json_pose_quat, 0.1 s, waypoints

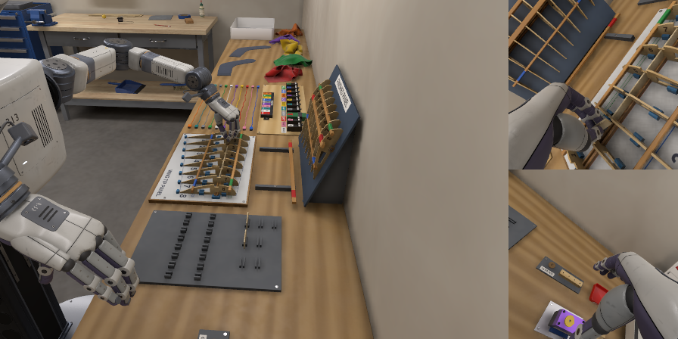R 450 -396 263, 0 -1 -100, 100 0 0, 96, tips 15 -12 123, 21 106 124, 4 106 125, -13 107 122, -28 104 102. L 522 422 55, 6 1 -100, -92 38 -5, 0, tips 15 -40 124, 23 -54 125, 6 -53 125, -10 -42 56, -22 -41 51. Base. Camera 691 -707 646, -6 84 -54, 100 7 1
{"right": {"position": [0.450, -0.396, 0.263], "rotation": [0.004, 0.707, 0.707, -0.001], "gripper": 0.096, "thumb": [0.015, -0.012, 0.123], "index": [0.021, 0.106, 0.124], "middle": [0.004, 0.106, 0.125], "ring": [-0.013, 0.107, 0.122], "little": [-0.028, 0.104, 0.102]}, "left": {"position": [0.522, 0.422, 0.055], "rotation": [0.026, -0.557, 0.830, -0.012], "gripper": 0.000, "thumb": [0.015, -0.040, 0.124], "index": [0.023, -0.054, 0.125], "middle": [0.006, -0.053, 0.125], "ring": [-0.010, -0.042, 0.056], "little": [-0.022, -0.041, 0.051]}, "base": [0.000, 0.000, 0.000]}

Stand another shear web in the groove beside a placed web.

{"right": {"position": [0.451, -0.396, 0.263], "rotation": [0.000, 0.707, 0.707, 0.000]}, "left": {"position": [0.521, 0.422, 0.048], "rotation": [0.027, -0.600, 0.799, -0.011], "thumb": [0.017, -0.053, 0.119], "index": [0.022, -0.047, 0.122], "middle": [0.006, -0.046, 0.122], "little": [-0.021, -0.041, 0.051]}, "base": [0.000, 0.001, 0.000]}
